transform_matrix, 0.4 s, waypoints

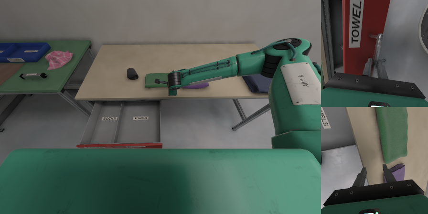R 621 -70 870, 49 0 -87, 87 1 49, 49. L 237 259 665, 76 0 -64, -64 -1 -76, 17. Base. Head 0 57. Camera 124 1 1427, 54 0 -84, 0 -100 0
right matrix: -0.006 0.870 0.492 0.621 1.000 0.005 0.003 -0.070 0.000 0.492 -0.870 0.870; gripper: 0.049
left matrix: 0.005 -0.645 0.764 0.237 -1.000 -0.013 -0.004 0.259 0.012 -0.764 -0.645 0.665; gripper: 0.017
base: 0.000 0.000 0.000
head: 0.001 1.000

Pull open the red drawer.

left matrix: 0.013 -0.652 0.759 0.225 -1.000 -0.019 0.001 0.259 0.014 -0.758 -0.652 0.664; gripper: 0.009
head: 0.003 0.999
